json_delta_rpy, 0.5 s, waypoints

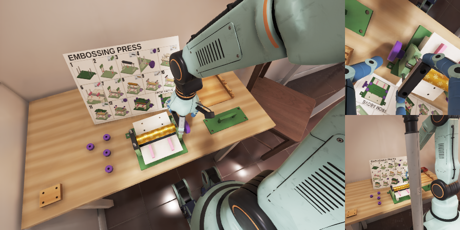R 287 48 130, -1 2 -100, 0 100 2, 79, tips 0 -46 147, 44 21 147, -43 20 147. Base. Head -22 60. Camera 39 185 642, 46 -19 -87, -37 -93 0

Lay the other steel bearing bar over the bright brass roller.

{"arm": {"position": {"x": 0.0, "y": 0.0, "z": -10.5}, "grip": 0.45, "thumb": {"thumb_x": 0.0, "thumb_y": 0.2, "thumb_z": 0.0}, "index": {"index_x": -11.2, "index_y": -2.3, "index_z": -1.1}, "middle": {"middle_x": 10.7, "middle_y": -1.5, "middle_z": -1.1}}, "base": {"forward": -0.1, "left": 0.0, "turn_left": 0.0}, "head": {"pan": 0.0, "tilt": -0.1}}
